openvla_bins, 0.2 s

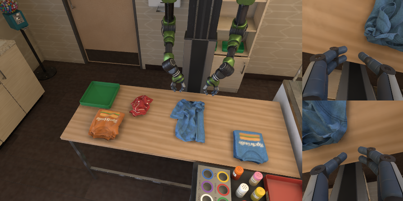R 205 -83 1553, 8 68 73, -92 -23 31, 24, tips 0 -21 146, 12 20 147, -12 20 147. L 439 -54 1507, 4 68 73, -100 0 6, 24, tips 0 21 145, 12 -20 147, -12 -20 147. Base. Camera 1190, -6 -68 -73

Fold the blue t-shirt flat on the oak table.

126 137 122 128 133 133 49 128 128 128 128 128 128 128 128 128 124 133 126 128 128 128 54 128 129 128 128 127 128 128 127 128 128 128 128
